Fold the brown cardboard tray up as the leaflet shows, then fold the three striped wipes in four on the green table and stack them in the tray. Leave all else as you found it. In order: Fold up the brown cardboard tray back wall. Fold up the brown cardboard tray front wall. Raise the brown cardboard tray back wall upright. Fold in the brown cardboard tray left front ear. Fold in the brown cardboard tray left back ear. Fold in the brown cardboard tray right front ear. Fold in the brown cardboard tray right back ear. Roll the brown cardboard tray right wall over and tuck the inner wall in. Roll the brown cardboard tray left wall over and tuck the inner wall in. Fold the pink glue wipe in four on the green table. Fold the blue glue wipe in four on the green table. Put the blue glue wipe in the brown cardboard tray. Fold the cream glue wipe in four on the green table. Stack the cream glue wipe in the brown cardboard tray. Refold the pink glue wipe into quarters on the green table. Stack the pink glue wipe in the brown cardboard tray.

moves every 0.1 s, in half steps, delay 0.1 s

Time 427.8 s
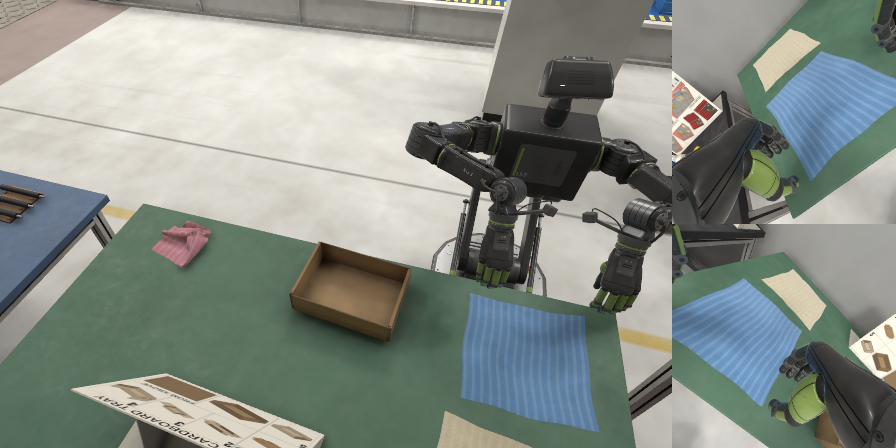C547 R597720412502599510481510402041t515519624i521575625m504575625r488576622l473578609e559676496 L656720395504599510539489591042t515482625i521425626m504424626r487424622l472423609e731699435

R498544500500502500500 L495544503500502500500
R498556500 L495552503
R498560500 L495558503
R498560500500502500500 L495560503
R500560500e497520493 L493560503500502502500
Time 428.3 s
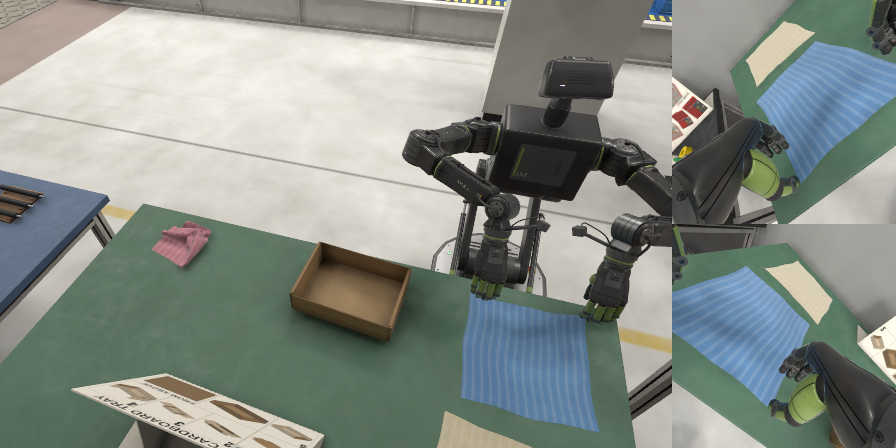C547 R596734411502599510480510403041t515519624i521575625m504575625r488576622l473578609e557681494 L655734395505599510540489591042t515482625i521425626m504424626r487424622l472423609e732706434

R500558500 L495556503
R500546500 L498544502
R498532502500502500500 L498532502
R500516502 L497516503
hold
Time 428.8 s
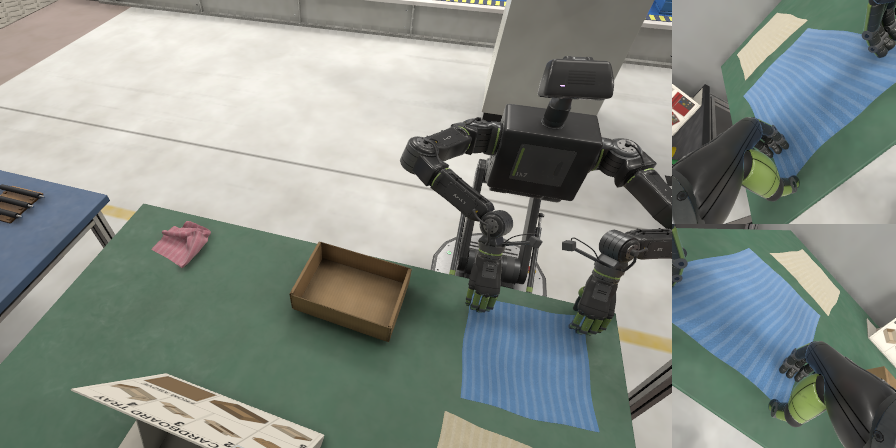C547 R596747411502599511478511403041t515519624i521575625m504575625r488576622l473578609e557687493 L653746395504599510541489591042t515482625i521425626m504424626r487424622l472423609e733713435

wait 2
L502498500
R500500502 L502500500
R500502502
R502502502 L500500502
R502502502 L500502502
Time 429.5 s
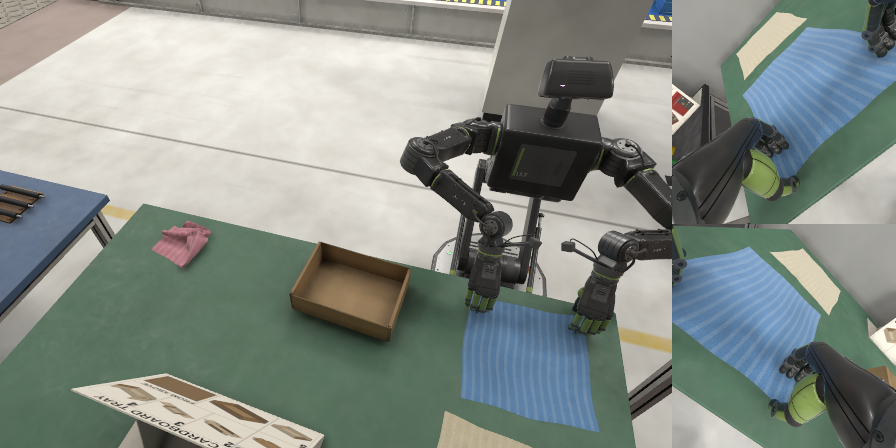C547 R596748411502599510478511403041t515519624i521575625m504575625r488576622l473578609e557687493 L653747395504599510541490591042t515482625i521425626m504424626r487424622l472423609e733714435

R502502502
R501502504 L503502507
R502502511 L504502511
R504504519 L506502518i501500500
R509502526i501501501 L507502524
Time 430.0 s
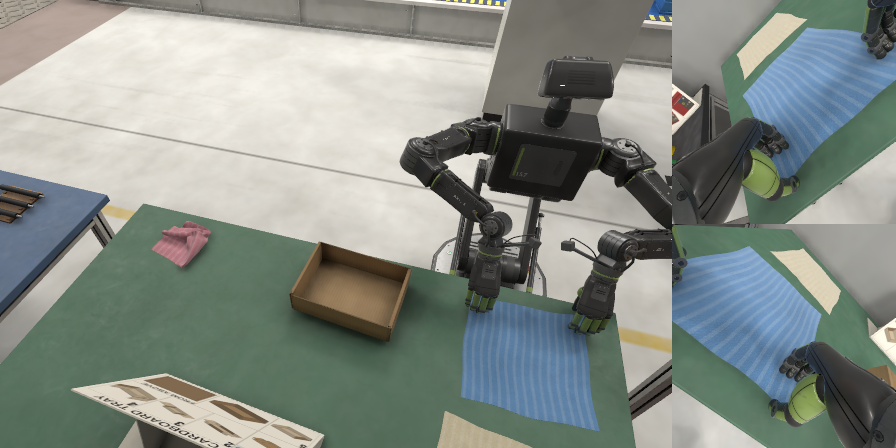C547 R597748412502599510478510403041t515519624i521575625m504575625r488576622l473578609e556688493 L654747396504600509541490591042t515482625i521425626m504424625r487424622l472423609e734714435

R510502531m500501501 L509500526
R509502533 L511500527
R509502533 L511500527m500501500
R509502533i500499500 L508500528
R510500531i500498500m500499500 L509500526
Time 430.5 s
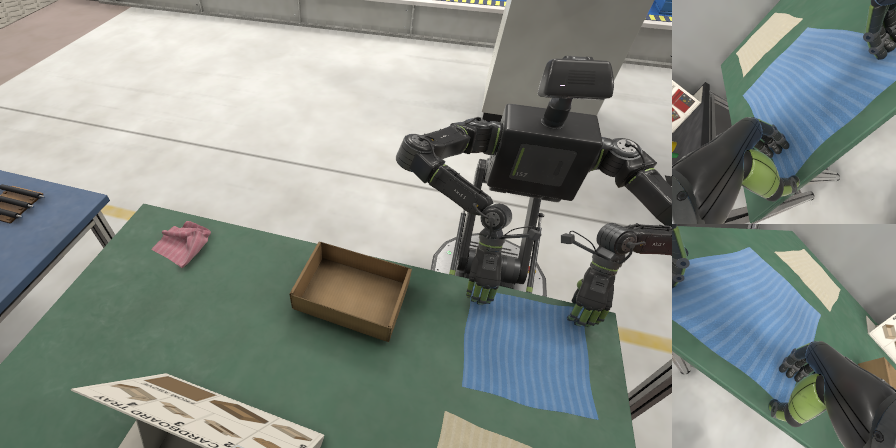C547 R599748419502600509478510403043t515519624i521576626m504576626r488576622l473578609e554687496 L656747402504600509541490591042t515482625i521425626m504424625r487424622l472423609e737715436

R510500531 L509500526i500500499
R509500533 L511500527
R509500533 L510498529
R510500529m499500499 L509498524m500499500
R508498522 L506498518i500500501
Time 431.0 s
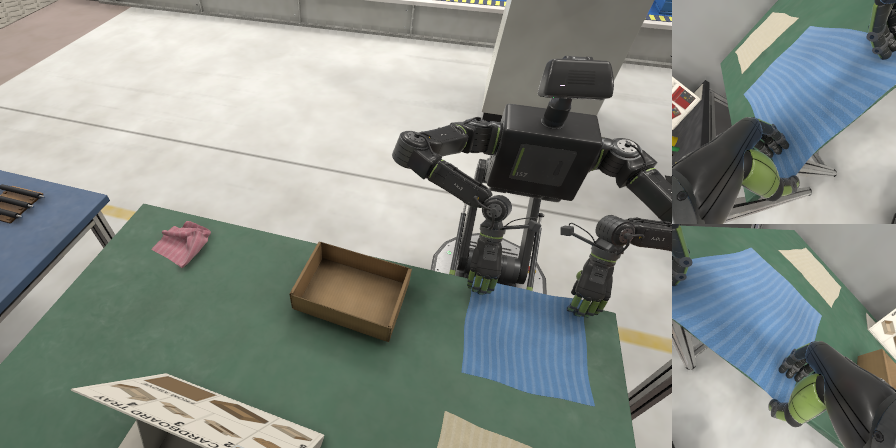C547 R601748427502599510478510403042t515519624i521575626m504575626r488576622l473578609e551686500 L658747409504600509541490591042t515482625i521425625m504425625r487424622l472423609e741715437

R503498513 L503498513
R503500507m500501500 L501498506
hold
Ri499500499 Li499500500
hold
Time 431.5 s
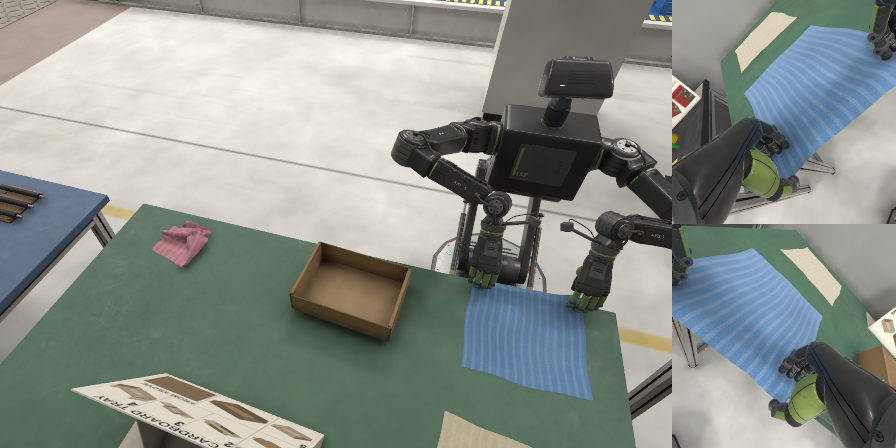C547 R603748430502599510478511403042t515519624i521575625m504576625r488576622l473578609e551686501 L659747412504599509541490591042t515482625i521425626m504425625r487424622l472423609e742715437

R500498502
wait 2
R497490503491498502500t500496501i501504501m500503501r500503500l500503500 L502490502493502503500t500502500i500498500m500498500r500498500l500498500
R495480505485498503500m500504501r500504500l500504500 L505482503485504505500t500504500i500495500m500496500r500496500l500496500
R496476507476498505500 L507476504478504509500l500496500
R498478508470498506500 L507478506473502513500i500498500
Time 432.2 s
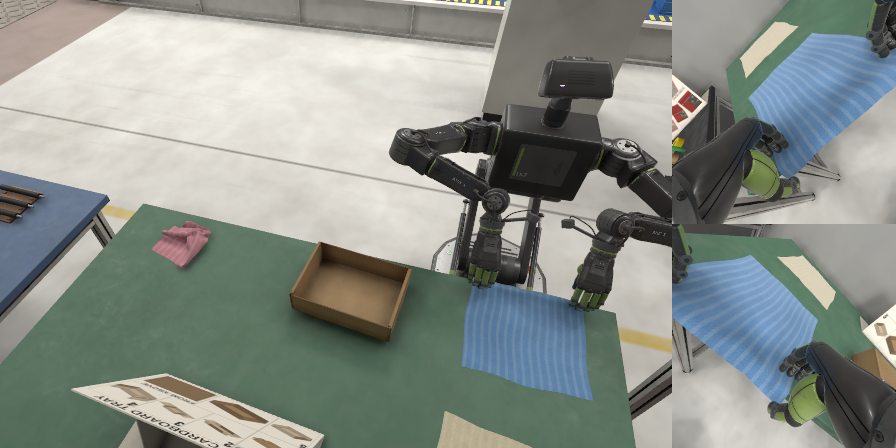C547 R602746430501600503479503402048t515515625i521578626m503579626r488579622l473581609e549686503 L659745411501600502543498590047t515484625i521422626m504422625r487422622l472420610e743715438

R500482510466498507500i500501500 L504482509470500514500
R500486510466500507500 L504486509470500514500
R502488511468500507500e489508514 L504488509468500514500
R504488509468500507500e490510510 L504488509468500514500
R502488509466500507500e490518508 L502488509470500516500
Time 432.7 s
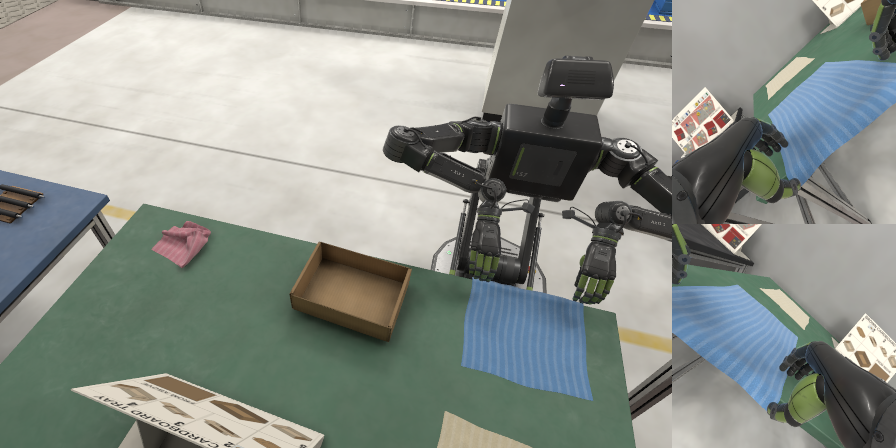C547 R601741431494596472481472406050t515514625i521579626m503579626r488580622l473582609e545688508 L660741412489596474542529586050t515485625i521421626m504421625r487421622l472418610e751718441

R502490509466500505500e490522506 L502490509470500516500
R502490509466500505500 L504490511470500514500
R504492511468500507500 L504492511470500514500
R504498517468500507500 L507498516468500514500
R508504522466500507500 L508504522468500514500e517532518
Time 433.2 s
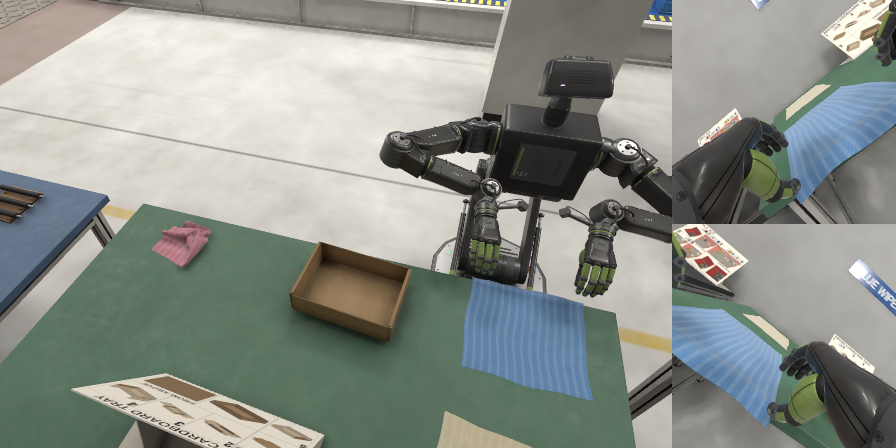C547 R602739432488582444484443420050t515514625i521579626m504579626r488580622l473582609e543694509 L660738414476582448535557574050t515485625i521421626m504421625r487421622l472418610e756723445

R509508524466500507500 L509506524470500516500e518530520
R509510526466498507500 L509508526470500516500
R509510526466500507500 L509510526470500514500
R509512526466500507500 L509512524468500514500
R508516522468500505500e508566493 L508514522468500514500
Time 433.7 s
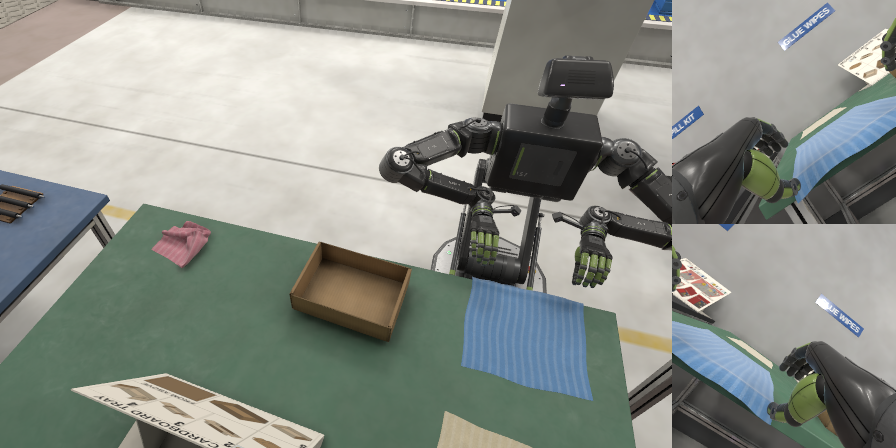C547 R604741438484560421488420442050t515514625i521579626m504579626r488580622l473582609e543706506 L662740420466560428526580554050t515486625i521421626m504421625r487421622l472418610e760733450

R506524520468500507500e506576501 L508522520468500516500
R505536515466500507500e509582504 L505536515468500516500
R504546511466500505500e513582507 L504546511470498514500
R503542507472500504500e513564505 L502540509477500511500
R503530507481500504500e511544504 L501530506482500508500
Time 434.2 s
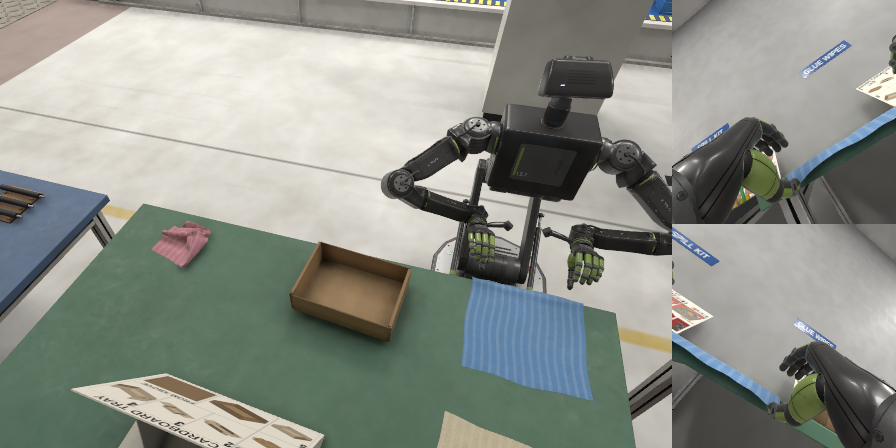C547 R605749442481532407493405468050t515514625i521579626m504579626r488580622l473582609e546726506 L664748423460533414514595529050t515486625i521421626m504421625r487421622l472418610e762744457

R501516504e505522505 L499514504
R502504502498500502500 L500504502498500502500
hold
R500498500
hold
hold
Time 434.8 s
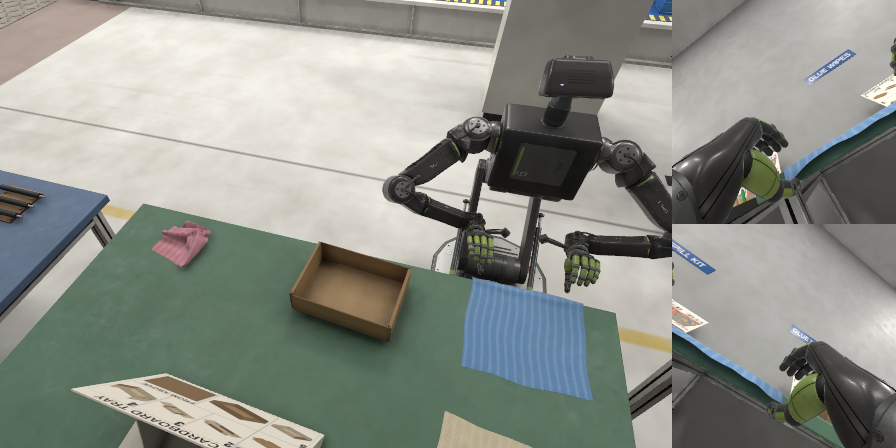C547 R605752442480526405495403474050t515514625i521579626m504579626r488580622l473582609e547732507 L664751424459526413511597524050t515486625i521421626m504421625r487421622l472418609e761748459

hold
R500498500
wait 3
R498500498498498500500 L500498498498500502500
R499500496494498501500e499508506 L499500496493500503500
R497500493491500502500e501514506 L497500493491500502500
R495500493489500502500 L498502491491500504500
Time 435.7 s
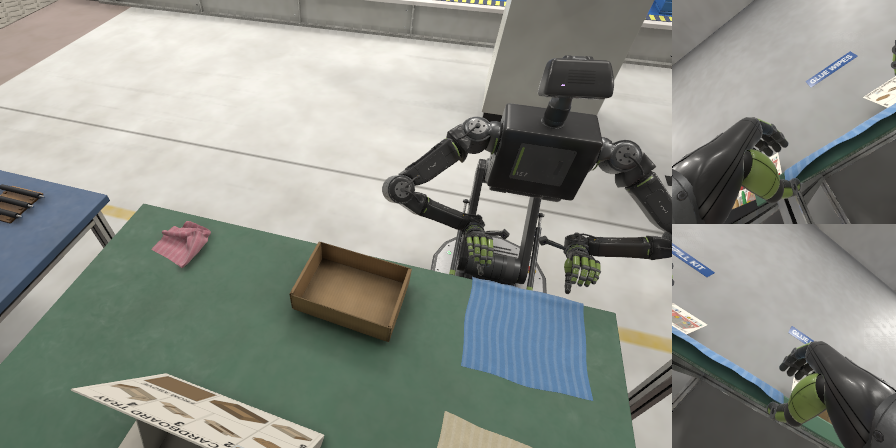C547 R605752442481523405496403477050t515514625i521579626m504579626r488580622l473582609e547733508 L664751423459523412510597521050t515486625i521421626m504421625r487421622l472418609e760748459

R496500491489500502500 L498500489490500506500
R496500491489500502500e505514503 L498502489491500504500
R496500491489500502500e502516509 L496502491491500504500
R496500491489500502500 L496502491491500504500
R498500491489500502500 L498502491491502504500
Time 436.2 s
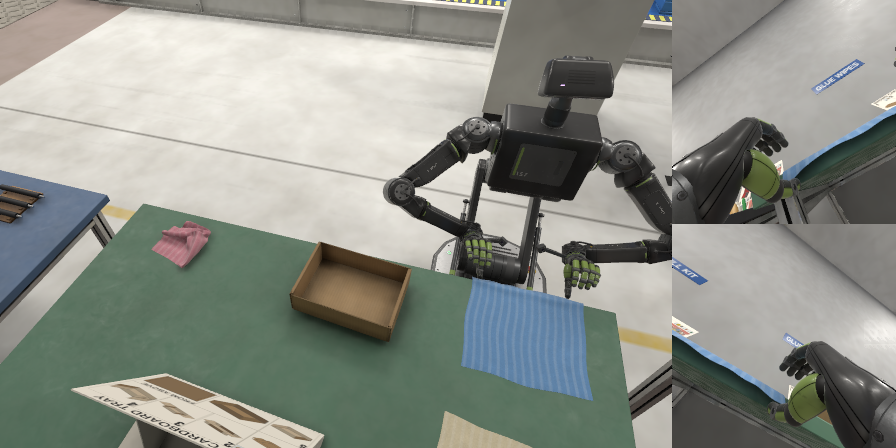C547 R604752439481514403498401487050t515514625i521579626m504579626r488580622l473582609e548736509 L663751420458513410506599512050t515486625i521421626m504421625r487421622l472418609e758749458

R498498491492500500500 L498500491493502505500
R496498491494500501500e501510506 L496500491493500503500
R496500491494500501500 L496500489495500503500
R496500491496500501500 L498498489495500503500
R496498491496500501500 L498498491
